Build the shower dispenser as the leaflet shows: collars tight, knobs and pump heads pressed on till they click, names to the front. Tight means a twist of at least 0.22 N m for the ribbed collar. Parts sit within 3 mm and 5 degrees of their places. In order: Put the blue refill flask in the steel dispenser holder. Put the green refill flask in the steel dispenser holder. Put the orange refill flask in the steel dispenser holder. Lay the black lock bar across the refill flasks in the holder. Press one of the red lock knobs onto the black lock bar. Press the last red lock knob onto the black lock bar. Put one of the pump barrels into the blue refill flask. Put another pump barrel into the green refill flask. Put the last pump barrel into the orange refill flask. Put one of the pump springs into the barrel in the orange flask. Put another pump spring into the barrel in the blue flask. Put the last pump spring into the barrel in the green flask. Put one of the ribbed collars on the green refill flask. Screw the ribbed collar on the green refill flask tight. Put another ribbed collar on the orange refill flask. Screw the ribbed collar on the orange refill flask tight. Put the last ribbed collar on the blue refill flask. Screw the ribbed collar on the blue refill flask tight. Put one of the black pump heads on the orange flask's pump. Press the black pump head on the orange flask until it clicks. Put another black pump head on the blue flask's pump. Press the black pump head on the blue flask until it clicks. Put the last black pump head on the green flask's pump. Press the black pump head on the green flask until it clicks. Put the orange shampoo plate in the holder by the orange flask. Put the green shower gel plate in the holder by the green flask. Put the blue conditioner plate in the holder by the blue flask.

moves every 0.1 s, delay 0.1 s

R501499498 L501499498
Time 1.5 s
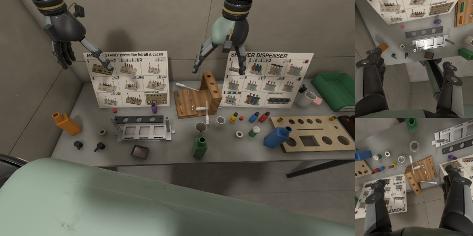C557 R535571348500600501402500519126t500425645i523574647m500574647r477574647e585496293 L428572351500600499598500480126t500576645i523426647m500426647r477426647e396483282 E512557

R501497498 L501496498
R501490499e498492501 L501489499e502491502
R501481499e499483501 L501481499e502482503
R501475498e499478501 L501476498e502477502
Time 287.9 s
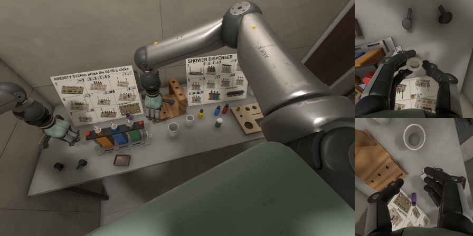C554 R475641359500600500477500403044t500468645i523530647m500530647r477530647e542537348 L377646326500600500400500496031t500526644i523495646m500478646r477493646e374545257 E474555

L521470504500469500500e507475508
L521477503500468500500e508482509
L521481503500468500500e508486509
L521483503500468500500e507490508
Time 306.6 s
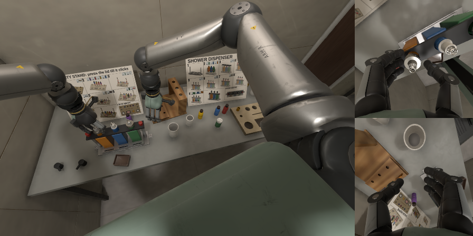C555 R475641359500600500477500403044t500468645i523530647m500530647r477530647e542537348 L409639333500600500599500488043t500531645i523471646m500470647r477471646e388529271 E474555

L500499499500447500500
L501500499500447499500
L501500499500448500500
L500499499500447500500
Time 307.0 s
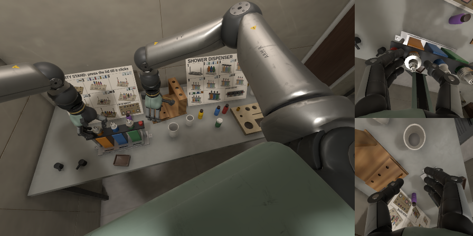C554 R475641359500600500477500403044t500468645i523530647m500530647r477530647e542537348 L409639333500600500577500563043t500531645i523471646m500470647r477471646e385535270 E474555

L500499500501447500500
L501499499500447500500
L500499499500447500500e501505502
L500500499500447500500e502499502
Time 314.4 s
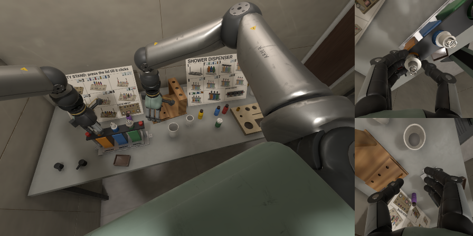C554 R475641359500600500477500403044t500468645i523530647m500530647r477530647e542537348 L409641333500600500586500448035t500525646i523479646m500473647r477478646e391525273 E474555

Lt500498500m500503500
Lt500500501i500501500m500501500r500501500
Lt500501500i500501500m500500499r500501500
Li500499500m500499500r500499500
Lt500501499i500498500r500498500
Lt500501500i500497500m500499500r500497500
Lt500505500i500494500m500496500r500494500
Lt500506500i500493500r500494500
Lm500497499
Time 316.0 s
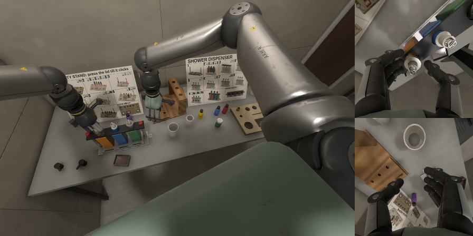C554 R475641359500600500477500403044t500468645i523530647m500530647r477530647e542537348 L409641333500600500589500454044t500532645i523471646m500470647r477471646e391525273 E474555

L501496499501452500500
L501498499501447500500
L500500499500447500500
L500500499500447500500
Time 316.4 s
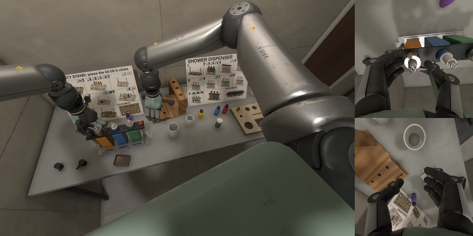C554 R475641359500600500477500403044t500468645i523530647m500530647r477530647e542537348 L409640333500600500596500528044t500532645i523471646m500470647r477471646e387531271 E474555

L501499499500447500500
L500499499500447500500
L500500499501447500500
L500499499501447500500e498512500
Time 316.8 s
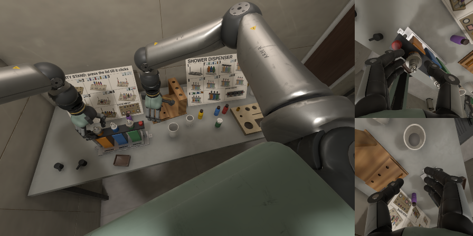C555 R475641359500600500477500403044t500468645i523530647m500530647r477530647e542537348 L409640333500600500547500588044t500532645i523471646m500470647r477471646e384537270 E474555

L500499499500447500500
L501499499500447500500
L501500499500447500500e502501502
L500500499500447500500
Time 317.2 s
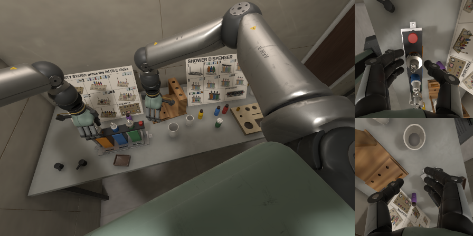C554 R475641359500600500477500403044t500468645i523530647m500530647r477530647e542537348 L409640333500600500469500595044t500532645i523471646m500470647r477471646e384540269 E474555

L500498499501447500500e502499502
L500499498501448500500
L500499498500447500500e503497503
L500500498500447500500
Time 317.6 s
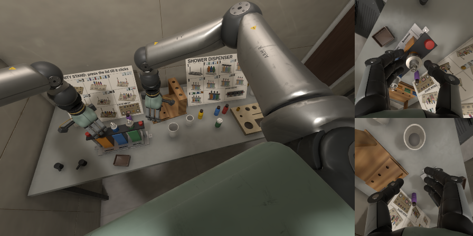C554 R475641359500600500477500403044t500468645i523530647m500530647r477530647e542537348 L408640333500600500410500544044t500532645i523471646m500470647r477471646e384540269 E474555

L501498499500447500500e502499502
L501499498500446500500
L501499499500447500500e503500503
L500500498501447500500e501500501
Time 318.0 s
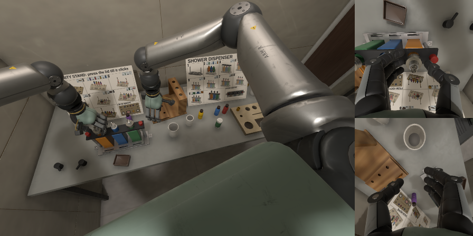C554 R475641359500600500477500403044t500468645i523530647m500530647r477530647e542537348 L408640333500600500406500465044t500532645i523471646m500470647r477471646e384539269 E474555

L501498499501448500500e501500501
L501499498500447500500e501502502
L501499498500447500500e503500503
L501500499500447500500e502499502
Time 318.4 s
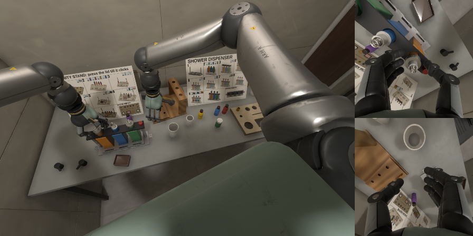C554 R475641359500600500477500403044t500468645i523530647m500530647r477530647e542537348 L408640332500600500459500409044t500532645i523471646m500470647r477471646e384539269 E474555

L501499499500447500500
L502498499501447500500e502500502
L501501498501447500500
L501502499501447500500
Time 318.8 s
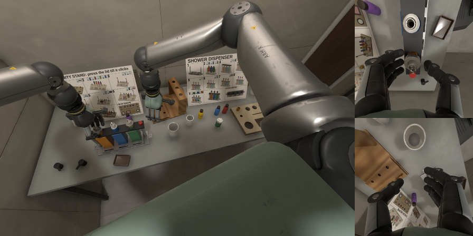C555 R475640359500600500477500403044t500468645i523530647m500530647r477530647e542537348 L409639332500600500537500407044t500532645i523471646m500470647r477471646e383539269 E474555

L501503499500458500500e500511502
L501501499500480500500
hold
hold
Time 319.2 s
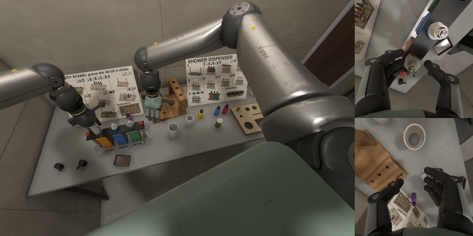C554 R475641359500600500477500403044t500468645i523530647m500530647r477530647e542537348 L409641332500600500569500428044t500532645i523471646m500470647r477471646e383543269 E474555

hold
Lt500496499i500503500m500503500r500503500
Lt500494499i500504500m500505500r500505500
Lm500505500
Lt500495500i500504500m500505500r500504500
Lt500496500i500504500m500505500r500504500
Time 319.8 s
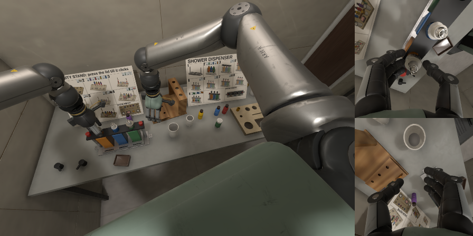C554 R475641359500600500477500403044t500468645i523530647m500530647r477530647e542537348 L409641332500600500569500428035t500527645i523475646m500474647r477475646e383543269 E474555

Lt500501500i500504500m500499500r500504500
Li500504500r500504500
Li500504500r500504500
Li500504500r500504500
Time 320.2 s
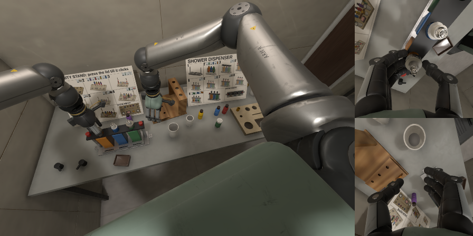C554 R475641359500600500477500403044t500468645i523530647m500530647r477530647e542537348 L409641332500600500569500427036t500527645i523479646m500474647r477479646e383543269 E474555

Li500504500m500501500r500504500
Li500504500r500504500
Li500504500r500504500
Li500504500r500504500
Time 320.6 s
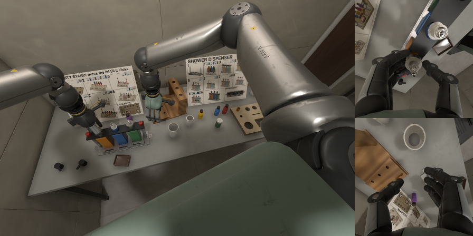C554 R475641359500600500477500403044t500468645i523530647m500530647r477530647e542537348 L409641332500600500569500427036t500527645i523483646m500474647r477483646e383543269 E474555

Li500504500r500504500
Li500504500r500504500
Li500504500r500504500
Li500504500r500505500
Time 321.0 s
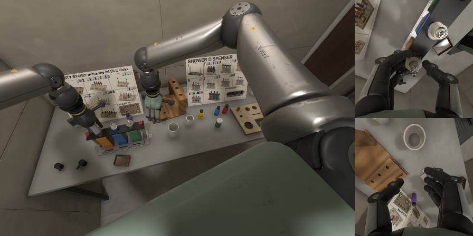C554 R475641359500600500477500403044t500468645i523530647m500530647r477530647e542537348 L409641332500600500569500427036t500527645i523488646m500474647r477488646e383543269 E474555

Li500504500r500505500
Li500504500r500505500
Li500500499m500501500r500501500
Lt500491498i500504498m500505499r500504498
Lt500482494i500508496m500510497r500508495
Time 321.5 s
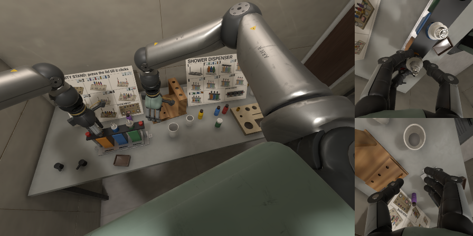C555 R475641359500600500477500403044t500468645i523530647m500530647r477530647e542537348 L409641332500600500569500427034t500527645i523491646m500476647r477492647e383543269 E474555

Lt500477491i500511495m500512496r500511494
Lt500479492r500510495
Lt500479493i500511496m500512497r500510496
hold
L500499499500511500500
L500499499500532500500i500511495r500511495
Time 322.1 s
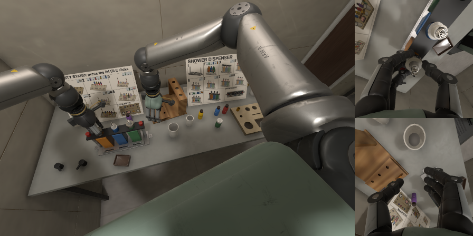C555 R475641359500600500477500403044t500468645i523530647m500530647r477530647e542537348 L409641332500600500564500423030t500524644i523492646m500476646r477493646e383543269 E474555

L501499499500546500500e505489504
L501499499500550500500
L500498499499550500500
L500498499499551500500
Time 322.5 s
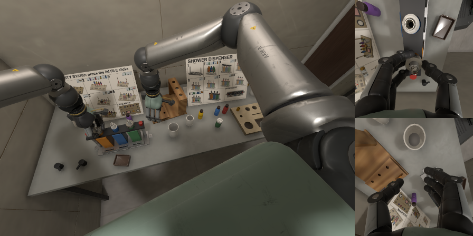C554 R475641359500600500477500403044t500468645i523530647m500530647r477530647e542537348 L409641332500600500497500400030t500524644i523492646m500476646r477493646e384538269 E474555

L500499499500551500500e506488504
L500499499500551500500
L500499499500551500500
L500499499500550500500
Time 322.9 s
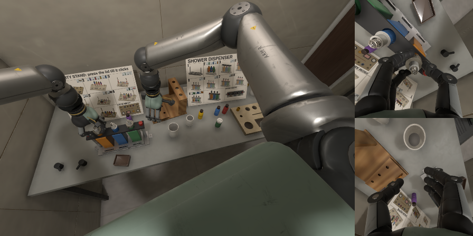C555 R475641359500600500477500403044t500468645i523530647m500530647r477530647e542537348 L408641333500600500429500430030t500524644i523492646m500476646r477493646e386533270 E474555

L500499499500551500500e504496503
L500498500500550500500
L501499499500550500500e503500503
L501499499500550501500
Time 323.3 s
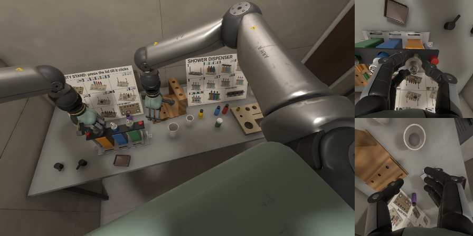C555 R475641359500600500477500403044t500468645i523530647m500530647r477530647e542537348 L408641333501600500400501499030t500524644i523492646m500476646r477493646e387531271 E474555

L501499499500550501500e501504502
L501498500500551500500e500507502
L500499499500550500500
L501499499500550500500e503500503
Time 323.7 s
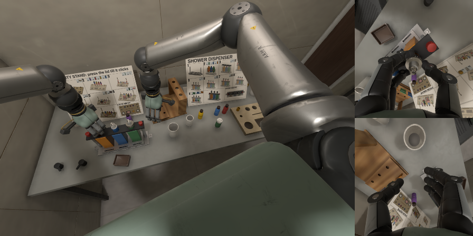C555 R475641359500600500477500403044t500468645i523530647m500530647r477530647e542537348 L408641333500600500421500561030t500524644i523492646m500476646r477493646e387532271 E474555

L502499499500550500500e502503503
L501499499500551500500e502503503
L501499499500540501500e501504502
L501499499500519500500m500513496r500510496
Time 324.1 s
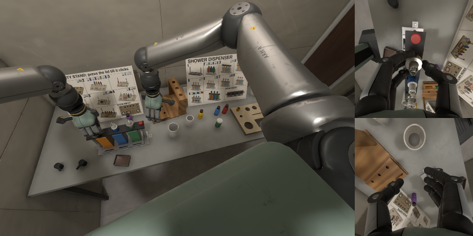C554 R475641359500600500477500403044t500468645i523530647m500530647r477530647e542537348 L409641333500600500488500599030t500524644i523492646m500476646r477493646e387532271 E474555

hold
hold
hold
L501498499500523501500
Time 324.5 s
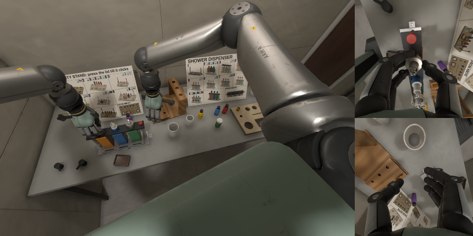C554 R475641359500600500477500403044t500468645i523530647m500530647r477530647e542537348 L409641333501600500492500600030t500524644i523492646m500476646r477493646e387532271 E474555

L501498499500547501500e503500503
L501499498500555500500e500503501
L501499498500552500500e501501501
L501498499500532500500
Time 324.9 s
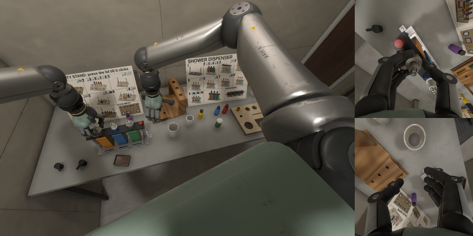C555 R475641359500600500477500403044t500468645i523530647m500530647r477530647e542537348 L409641333500600500561500579030t500524644i523492646m500476646r477494646e387531271 E474555

L501498499500511500500
L501498499500502500500
Lt500480492i500508496m500514495
L501498498500504500500
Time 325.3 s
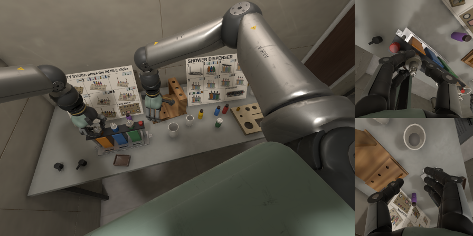C555 R475641359500600500477500403044t500468645i523530647m500530647r477530647e542537348 L409641333500600500569500573030t500524644i523494645m500476646r477494646e388531271 E474555

L501499498500524500500e501503502
L501498498500541500500
L501498498500530500500
L501498499501513500500
